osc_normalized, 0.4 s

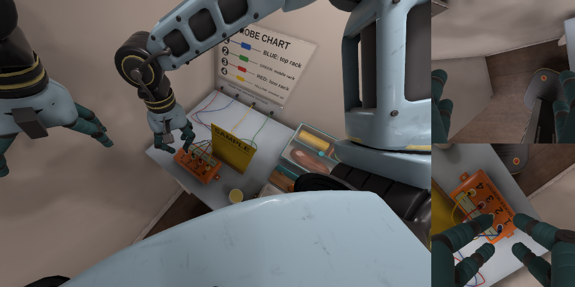R 347 8 199, -12 1 -99, 6 100 0, 20, tips 18 -18 131, 19 18 131, -19 18 131, -19 -17 131. L 325 192 335, 7 42 -90, 30 -87 -39, 112, tips 19 66 131, 19 -66 131, -19 -66 131, -19 66 131. Base. Head -20 60. Camera 116 -22 553, 47 -17 -86, -34 -94 0

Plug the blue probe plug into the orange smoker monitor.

done
